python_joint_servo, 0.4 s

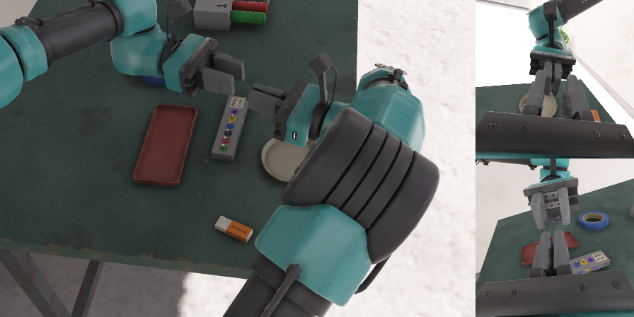R joints 20 47 74 74 82 53, 700 -286 154, 29 96 2, 96 -29 -1, 4. L joints -20 75 38 75 81 75, 714 -241 183, -30 -95 3, -95 30 0, 26. Camera 68 -380 804, 61 13 -78, 17 -99 -3
right.servo_j([0.346, 0.824, 1.299, 1.284, 1.438, 0.933])
right.gripper.move(0.004)
left.servo_j([-0.355, 1.304, 0.665, 1.301, 1.420, 1.306])
left.gripper.move(0.026)

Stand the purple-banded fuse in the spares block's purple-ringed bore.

right.servo_j([0.346, 0.824, 1.299, 1.285, 1.437, 0.933])
right.gripper.move(0.000)
left.servo_j([-0.363, 1.326, 0.662, 1.307, 1.408, 1.290])
left.gripper.move(0.013)
